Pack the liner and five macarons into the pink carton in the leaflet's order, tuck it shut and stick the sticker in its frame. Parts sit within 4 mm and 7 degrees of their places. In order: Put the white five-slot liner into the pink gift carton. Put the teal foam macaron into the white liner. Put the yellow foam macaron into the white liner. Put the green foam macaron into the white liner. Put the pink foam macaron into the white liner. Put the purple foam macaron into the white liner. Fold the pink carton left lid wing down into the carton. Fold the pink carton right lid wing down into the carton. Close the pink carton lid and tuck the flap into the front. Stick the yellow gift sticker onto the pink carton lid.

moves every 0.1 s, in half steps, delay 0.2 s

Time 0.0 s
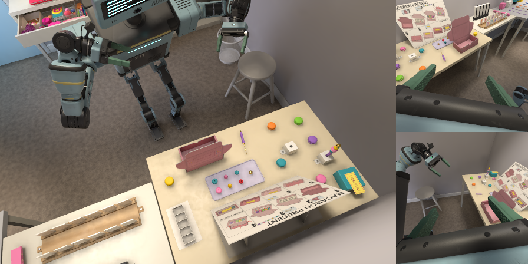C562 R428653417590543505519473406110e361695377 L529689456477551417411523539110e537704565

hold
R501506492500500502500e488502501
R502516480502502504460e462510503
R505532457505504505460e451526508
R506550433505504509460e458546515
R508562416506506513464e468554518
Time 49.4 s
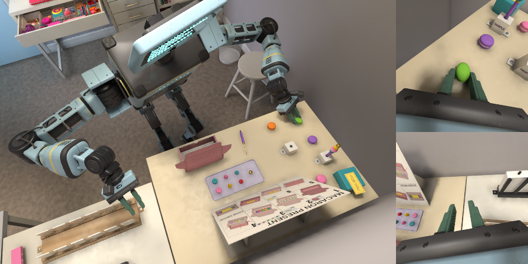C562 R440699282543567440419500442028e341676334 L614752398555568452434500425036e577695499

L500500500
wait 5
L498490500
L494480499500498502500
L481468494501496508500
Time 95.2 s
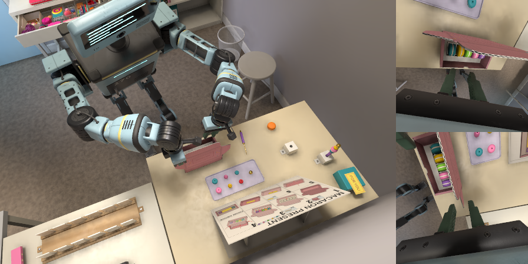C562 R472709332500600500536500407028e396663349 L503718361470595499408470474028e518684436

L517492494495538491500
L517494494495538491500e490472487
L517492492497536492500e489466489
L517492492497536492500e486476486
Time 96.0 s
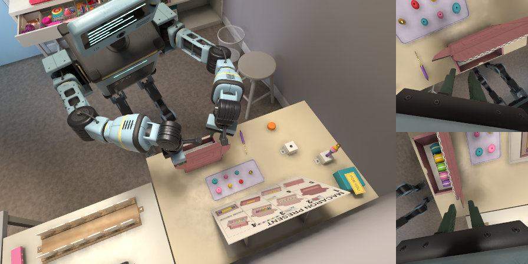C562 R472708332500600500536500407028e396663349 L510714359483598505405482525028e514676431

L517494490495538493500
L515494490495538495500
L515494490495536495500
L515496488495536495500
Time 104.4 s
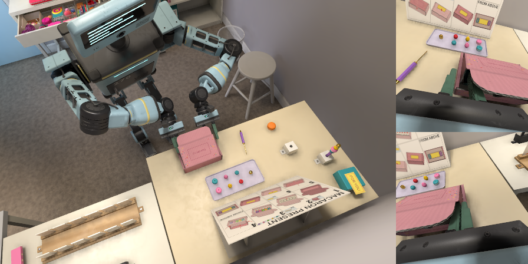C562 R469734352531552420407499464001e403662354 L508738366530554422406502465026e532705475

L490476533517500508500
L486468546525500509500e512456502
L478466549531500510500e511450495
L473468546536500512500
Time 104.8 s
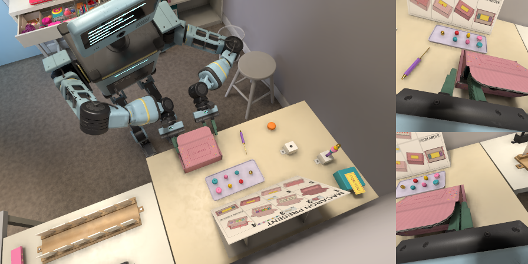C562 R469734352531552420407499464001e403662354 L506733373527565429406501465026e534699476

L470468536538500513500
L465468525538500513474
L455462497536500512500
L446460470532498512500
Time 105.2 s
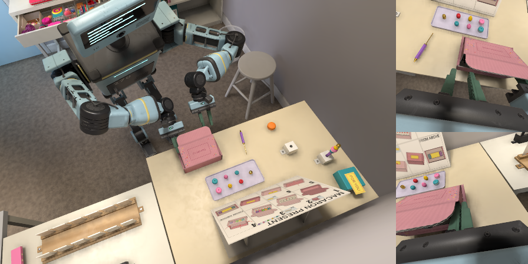C562 R469734352531552420407499464001e403662354 L499725381520583448406500466025e534690470

L447464448528498511500
L454472439523498509500e458466404
L468482450517500506500e463474428
L482490466510500503500
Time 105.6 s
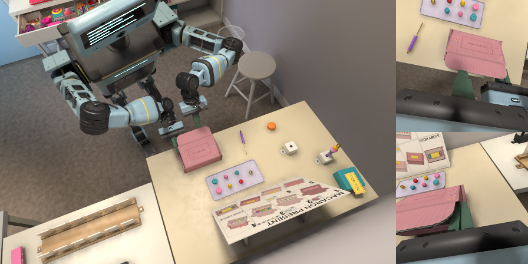C562 R469734352531552420407499464001e403662354 L490718373513593465406500465000e529685454

L494496483
hold
hold
hold
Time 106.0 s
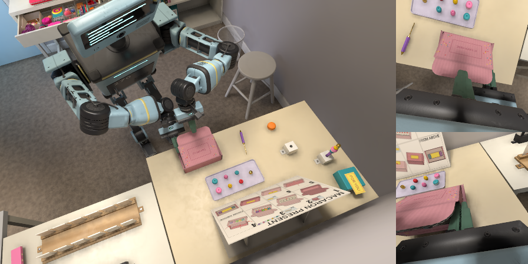C562 R469734352531552420407499464001e403662354 L486716367511595471406500465000e524682443

hold
hold
L502502498
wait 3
L496504502
L495510507
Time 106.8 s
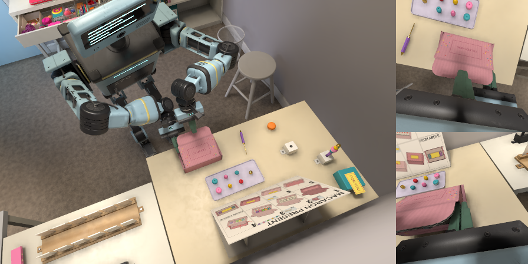C562 R469734352531552420407499464001e403662354 L486717367511595471406500465000e524682443

L491516511
L490522515500498500500
L490524515
L492524513
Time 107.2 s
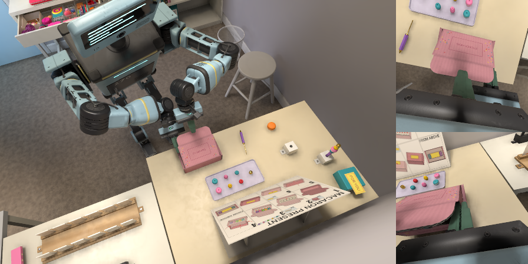C562 R469734352531552420407499464001e403662354 L484720369511595471407500464000e524684444

L495518509
L497512506
hold
hold
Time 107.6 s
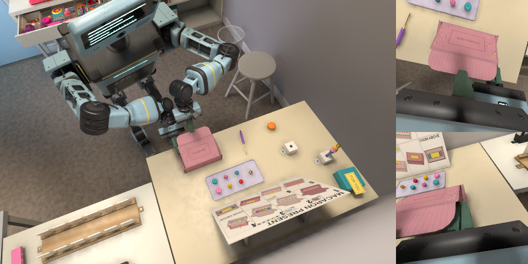C562 R469735352531552420407499464001e403663354 L483723371512595471407500464000e525686445

L500504500
hold
R498506500506500503525
hold
hold
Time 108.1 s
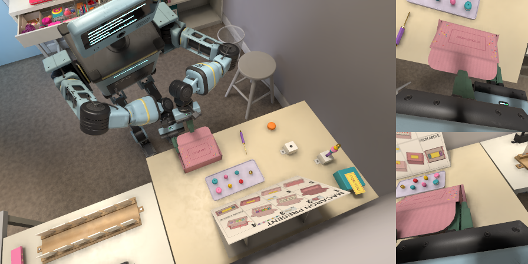C562 R469735352531552420407499463001e403663354 L483723371512595471407500464000e525686445

hold
hold
R502500498500500500500
hold
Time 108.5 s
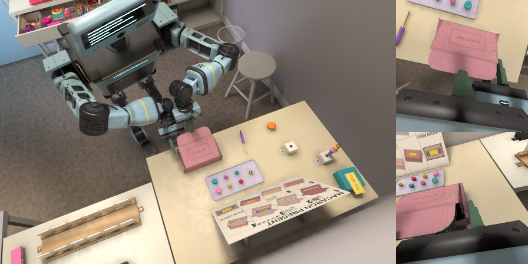C562 R468735352530555422407499463026e402663353 L483724372511595471407500464000e525686445

R500500500
hold
hold
R495494507
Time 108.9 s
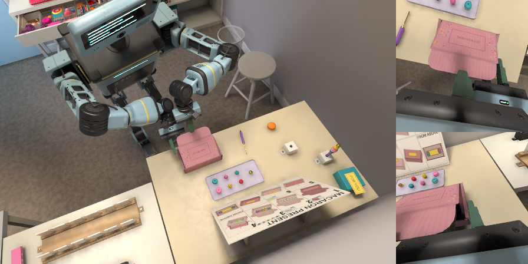C562 R469735352530554422407499463026e402663353 L483724371511595471407500464000e525686445

R488488516
R477482523504498501500
R465480525510496503500e474472489
R455482510521494505500
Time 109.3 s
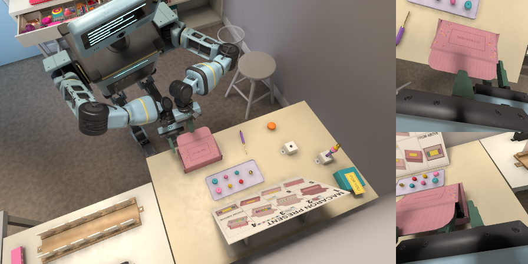C562 R467734354530555422407499463026e401661353 L483724371511595471407500464000e525686445

R455482492529490506500
R469480478531484504500
R490474471531478502500
R506468467530476500500
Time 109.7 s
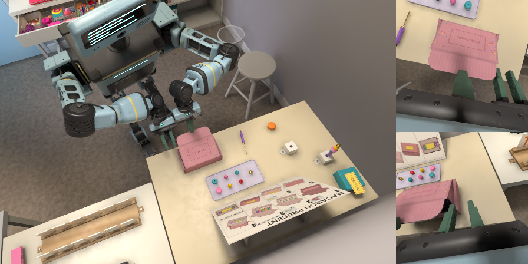C562 R458730354532568434409501457026e385655345 L483724371511595471407500464000e525686445

R514464464530474498500e419490478
R524472469528472497500e440496485
R535478475526472495540
R550494484523470493540
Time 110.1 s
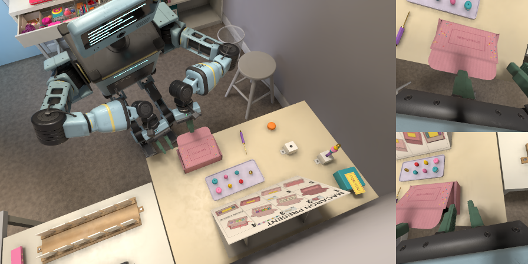C562 R459723347541580457419511443026e368653340 L483724371511595471407500464000e525686445

R564506492521470491540
R570514497521470491540
R572516499521468491532
R572516497519468492500
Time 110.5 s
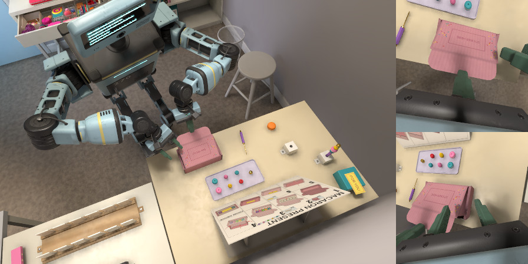C562 R470723345551584482433525430069e369660338 L483724371511595471407500464000e525686445

R572514497519470490500
R570514497519470490500
R562514498517472492500
R546510498513478494500
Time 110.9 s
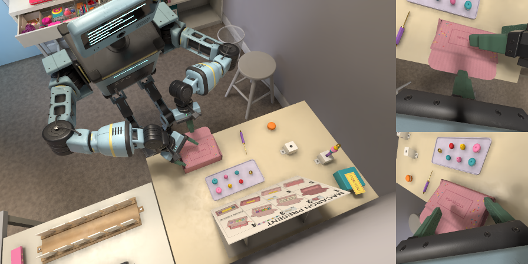C562 R484726345556583505450538422094e376669338 L483724371511595471407500464000e525686445

R530506498507486495500
R514504498
hold
R500500500500500500500
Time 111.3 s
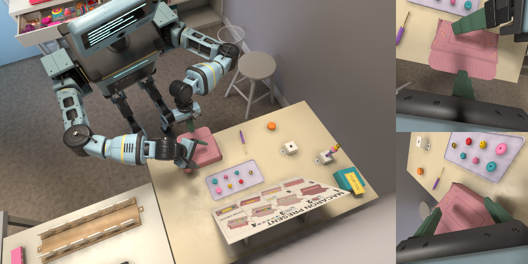C562 R495728345557579524465549420094e386681341 L483724371511595471407500464000e525686445

hold
R500500500
hold
R502504502
R506510503 L500500500498500500500
R511518505500498500500 L500502498492500499500
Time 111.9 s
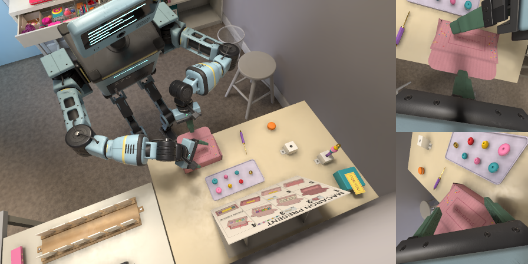C562 R495728345557579524466549420094e386681341 L483724371511595471407500464000e525686445

R513522508498496500500 L500506498485500496500
R511522511 L502508498477500491500
R509518509 L502508498468500488500
R505512505 L500510498466500486500
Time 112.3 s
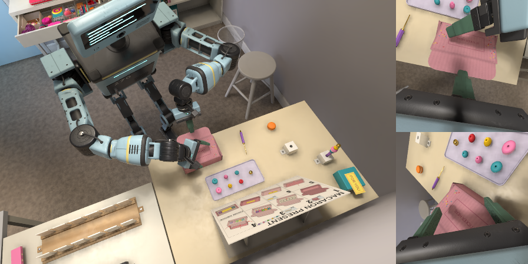C562 R497733347556579524467548419094e389683343 L483724371515591461407500464000e526688448

R503512506 L500510498464500488500
R501512506 L500510496464500488500
L501512496464500488500
L501520494469500490500e502530520
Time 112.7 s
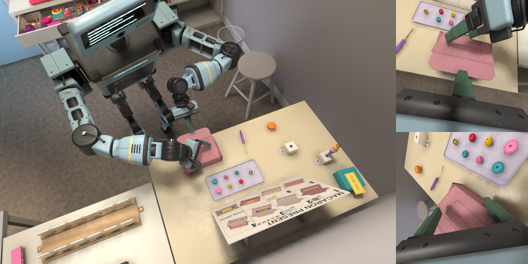C562 R498734347557579523467547418094e390684343 L483726371522578442407500464000e528691452

L501526494477500491500e500526514
L504532487485500494500e495528507
L508538481e494524503
R499504512506498501500 L513540472e494520497
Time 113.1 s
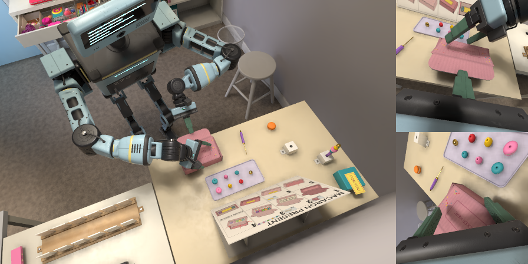C562 R498734346557579522467547418095e390684343 L482730372528563427407500464000e529698457

L516534464e493514493
R499504510 L514526464e493510491
L514514466e493504489
L511508472e495502491
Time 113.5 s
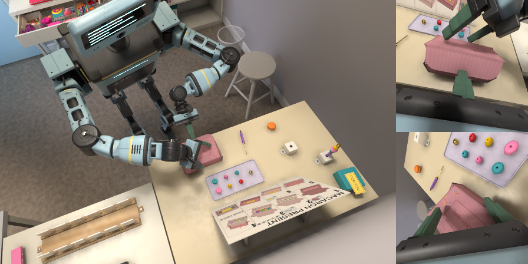C562 R498734347557579523468547418094e390684343 L485737366528562427407500464000e527702456

L508504481e497500492
L505500489
hold
hold
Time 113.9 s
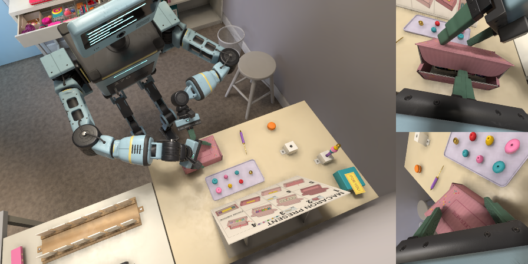C562 R498734347557579524468548418094e390684343 L486738362528562427407500464000e527702455

hold
R500504504500498500500
R500506504 L502500498498498500500
R500510504498494498500
R503514506494490499500 L500498500500498500500
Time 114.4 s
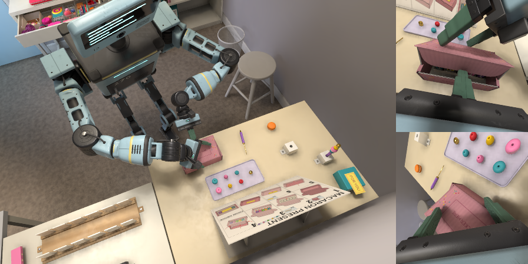C562 R498734347557579524468548418094e390684343 L486738362528562426407500464000e527702455

R503518506494490499500 L499498506
R501518508494490499500 L497498510
R499518508494492499500 L496498517
R501520508496492499500 L492496519
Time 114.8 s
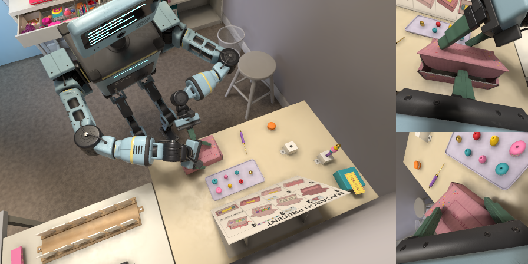C562 R499737348557579524475544414094e390686344 L486738363529562427407500463000e527702455

R501522506496492499500 L491492523
R500522504 L491490523
R500520502496496500500 L493488521
R500518502 L494488519
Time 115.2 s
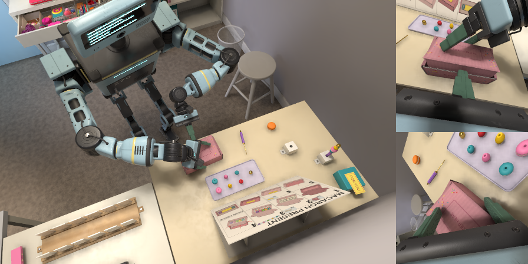C562 R499740349557578525480542412094e391688344 L484736368529561427407500463000e527702457

R500516500 L496488513
R500514500 L497492508
R498514500 L499496504e502490498
L500498500
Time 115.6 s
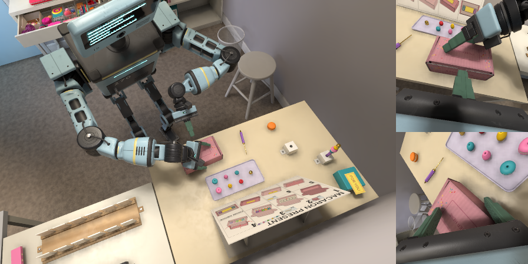C562 R499742349557579525481541411094e391689345 L483734371529561427407500463000e528701458

R498508500
hold
R500506500
hold
hold
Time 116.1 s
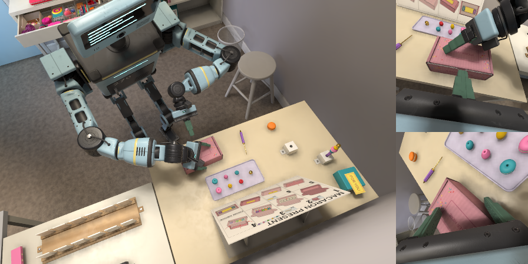C562 R499743349557579525481542411094e391690344 L483733371529562427407500463000e528700457

hold
R500494498e502488500 L501502496504500501500
R500478496 L504504487510500503500
R497444492 L511506474519498506500
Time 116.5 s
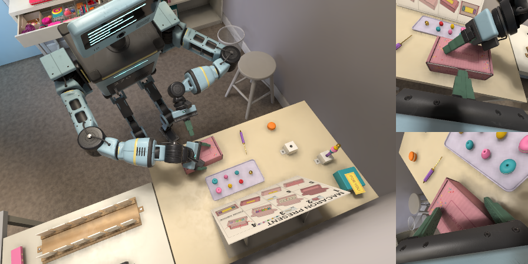C562 R499743349557579525481542411094e391689345 L483734371529562427407500463000e528700457

R493418491 L514508466526498511500
R493400491 L515508460530498512500
R493402495500498500500 L515512462532498512500
R496424499 L512514470525498509500
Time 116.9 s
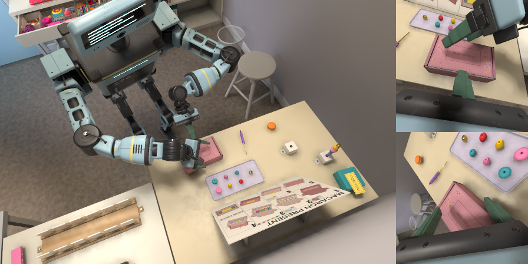C562 R498730348556579524481541411094e389681343 L485735365526574438408500462000e526697451

R498450500 L507518479517498506500
R500476500 L505520489
L501518496502500502500
L500508502
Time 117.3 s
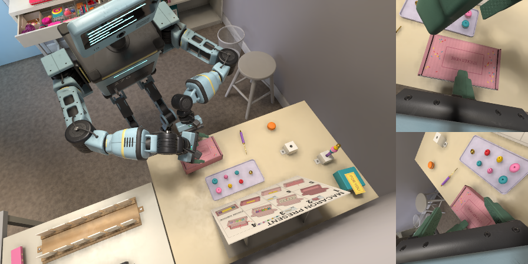C562 R497716347556579524481541411094e389675343 L488738359521584451408500460000e524696446

L500496502
L499482504
L499470504
L499472504
